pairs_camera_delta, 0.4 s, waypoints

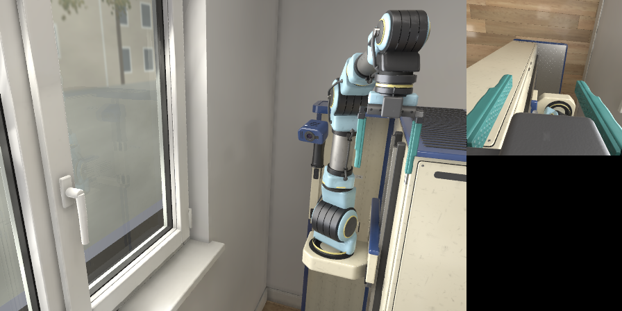R 293 16 670, -1 96 29, -92 -12 36, 80. Camera 1666, 1 -96 -29

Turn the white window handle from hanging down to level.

position x=-12 y=+3 z=+1 rotation rx=-0.5 ry=+1.4 rz=+2.0
